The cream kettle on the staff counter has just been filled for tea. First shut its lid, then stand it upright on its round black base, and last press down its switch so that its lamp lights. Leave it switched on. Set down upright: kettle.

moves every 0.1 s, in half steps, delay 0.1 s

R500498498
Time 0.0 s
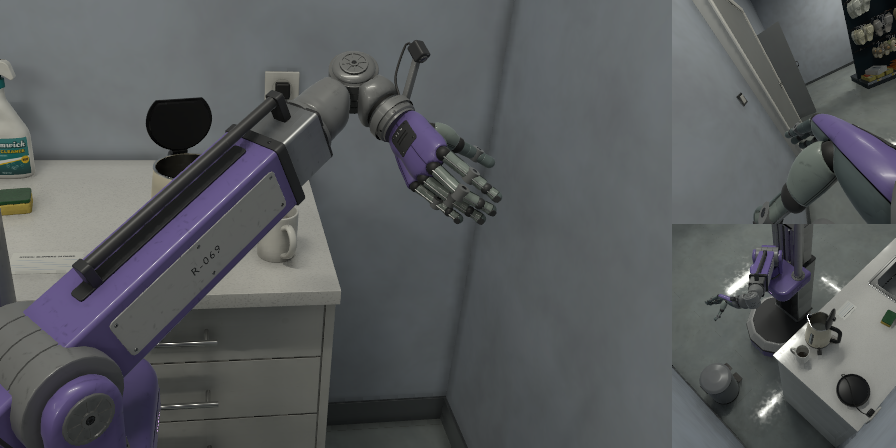C527 R551583451590542491488505401093t515490622i521603619m504605623r487605619l472601598e493575466

R500494498
R500482498e500482500
R500464496e500466500
R498450496e500452500
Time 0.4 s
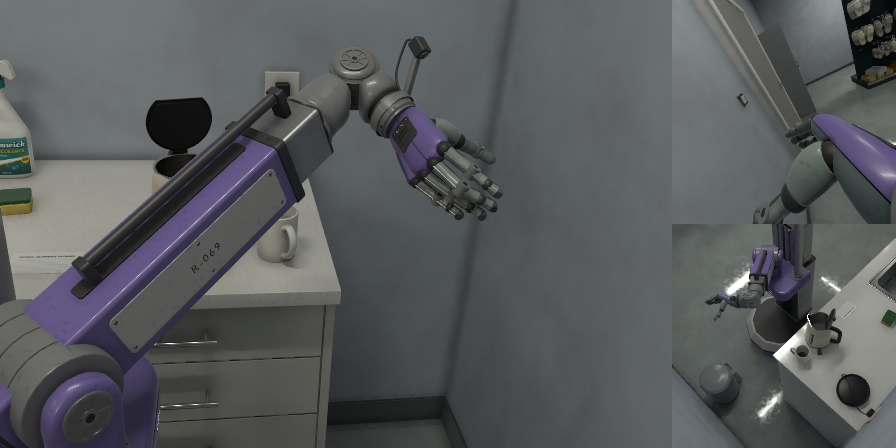C527 R551581451590542491488505401093t515490622i521603619m504605623r487605619l472601598e493573466

R498442498e500444502
R500442498e500444502
R500446498e500448502
R500452498e500452500
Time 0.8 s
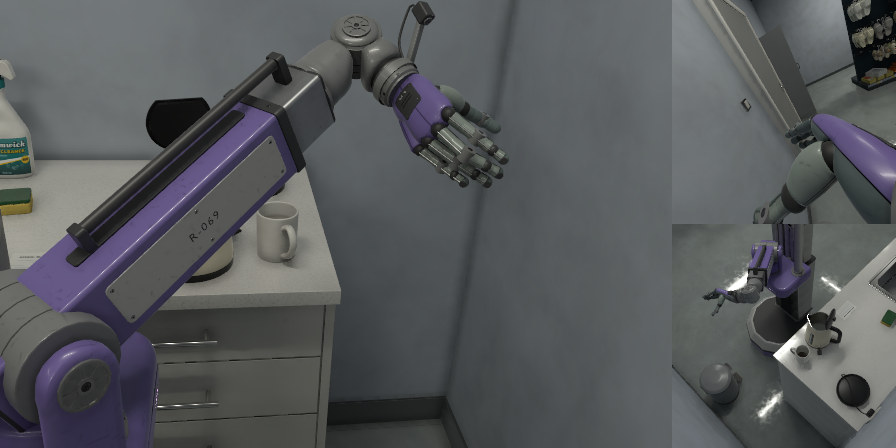C527 R551569451590542491488505401093t515490622i521603619m504605623r487605619l472601598e493560466

R500450498e500452502
R500458498e500458500
R500472496e500472500
hold
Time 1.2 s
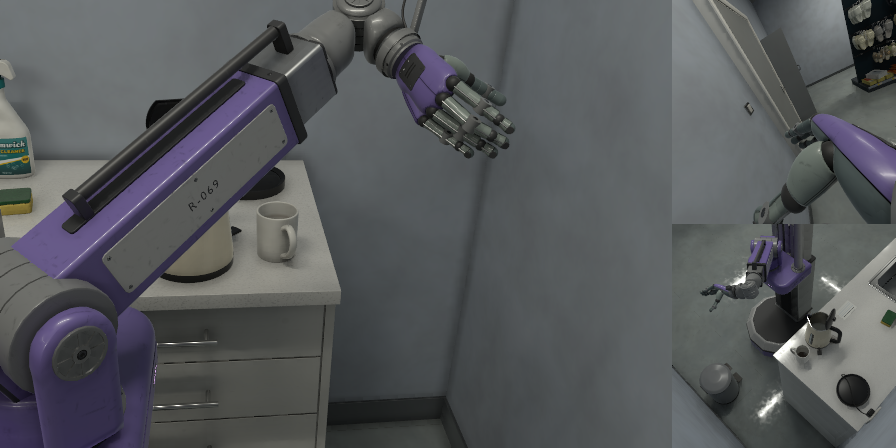C527 R551561451590542491488505401093t515490622i521603619m504605623r487605619l472601598e493553466

hold
hold
hold
hold
hold
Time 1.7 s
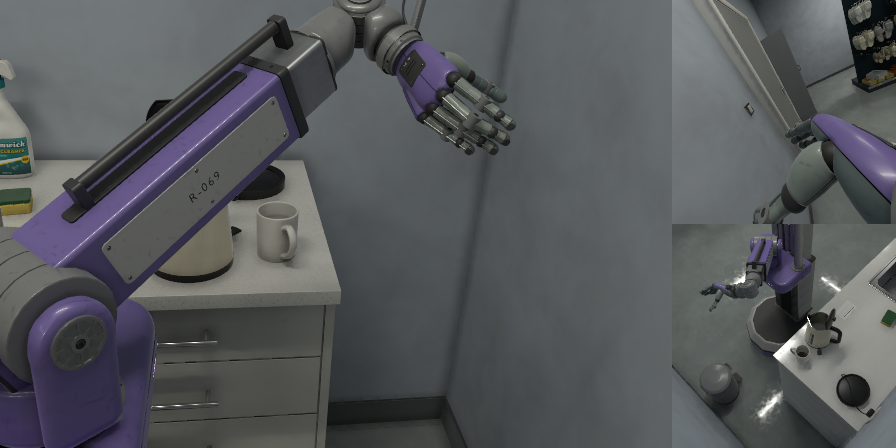C527 R551561451590542491488505401093t515490622i521603619m504605623r487605619l472601598e493552466

Rt514508502i501506498m500502500
Rt543532499i502517491m500514496r499506497l499501499
Rt559562484i504529481m500527489r498516492l497504498
Rt545584463i504528479m500533483r497525484l493510492
Rt502586453m501531478r496530477l490516485
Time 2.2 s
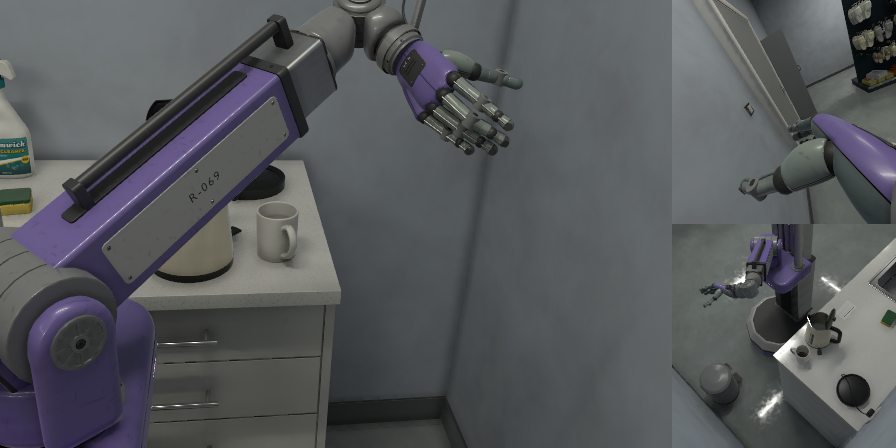C527 R551560451590542491488505401088t556516622i523620611m504618619r487611617l471603598e493552466

Rt481559465m501516488l492512488
Rt482528483m500509492l496507492
Rt490509494i500495504m500501499
Rt498500501i499480513m500488509r500497503l500499501
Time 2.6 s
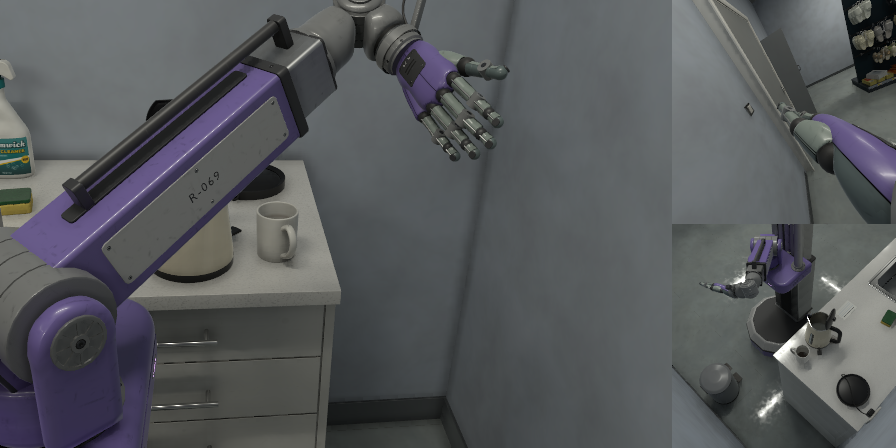C527 R551560451590542491488505401027t561600576i526637596m505647601r483640594l461618584e493552466

Rt503497503i498463515m500467517r502477516l501489509
Rt504495504i498459509m500456515r503462518l504474513
Rt503496503m500460507r503457512l505467511
Rt503497502i499486498m500475500r502469504l504470504
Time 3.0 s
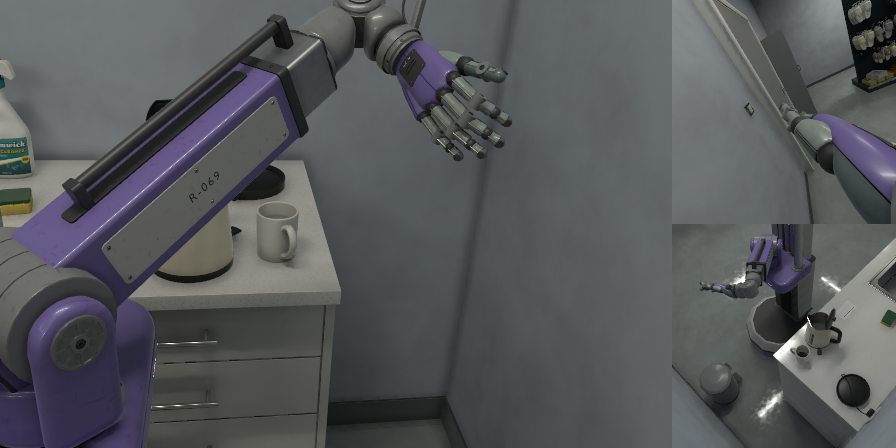C527 R551560451590542491488505401000t561599578i524604612m504619616r484621608l463607592e493552466

Rt503498500i500495499m500488499
Rt502498500m500495499r500491499l501492499
R498500500t501499500l501497499
R498500514496492498500
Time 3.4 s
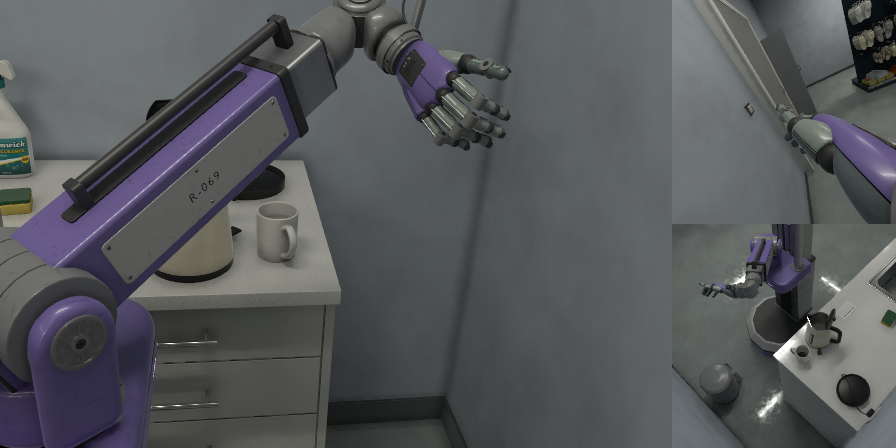C527 R551560451590542491488505401000t564596579i524589610m505593616r486590612l466578596e493552466

R497502536492482494500r500499499l500499500
R495506566486468490500
R494510590482458486500
R490514610476450484500
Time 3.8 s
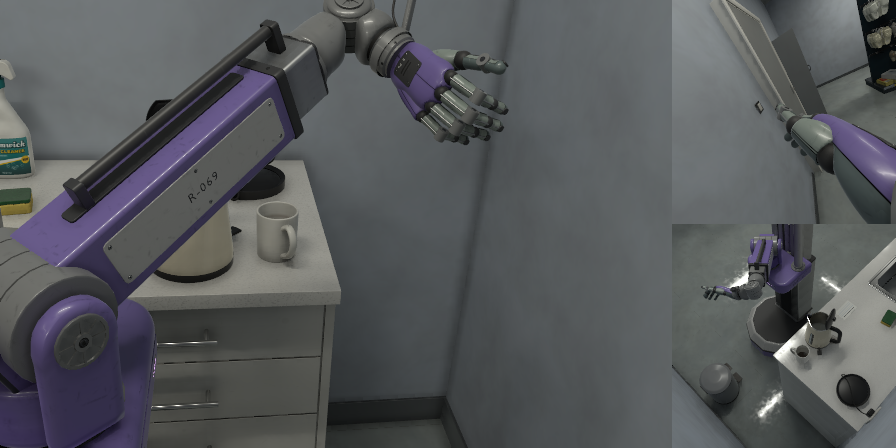C527 R551561458592539499499500400000t564596580i524589610m505593616r486587611l467577596e489555469

R486514622472446480500
R484514628470444479500
R482514628470442479500
R478516628468442479500
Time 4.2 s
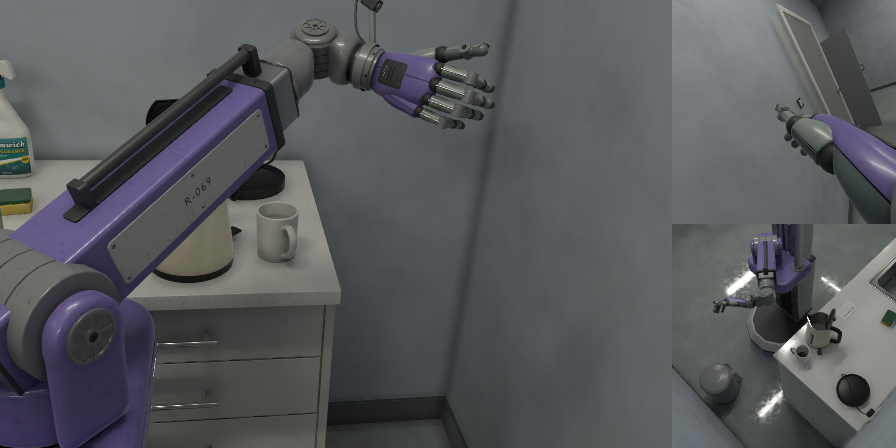C527 R549564483592530524531480407000t564596580i524589610m504593616r486587611l467577596e480566475

R472516624466442477500
R468514621466442477500
R464514615468442477500
R458514611468444475500
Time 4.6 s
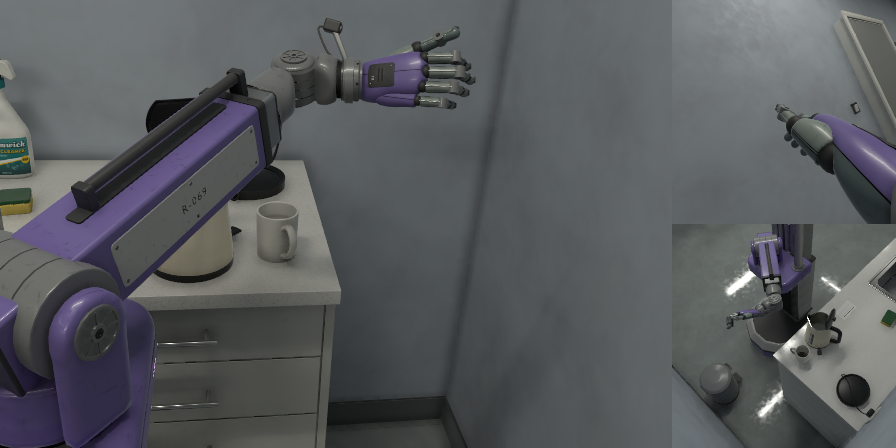C527 R544566509582526551557454431000t564596580i524589610m504593616r486587611l467577596e475575479

R454514605466446475500
R450514601466444475500
R446514593466444475500
R441514585468446473500
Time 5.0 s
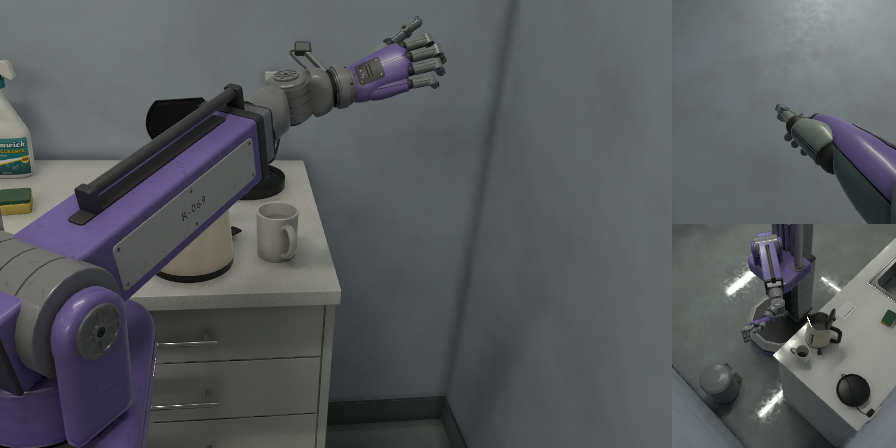C527 R534570531564528572566432468000t564596580i524589610m504593616r486587611l467577596e474581480

R435514579468446473500
R429514571465446471500
R425512563465446471500
R419510553467446471500
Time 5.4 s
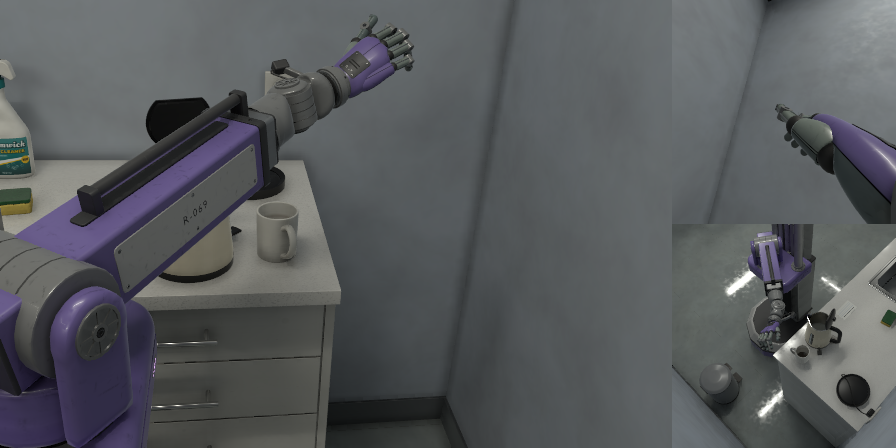C527 R519574550540538584553416513000t564596580i524589610m504593616r486587611l467577596e475583481

R415510547467446471500
R409510540467446471500
R405510534467446471500
R400510524467446471500
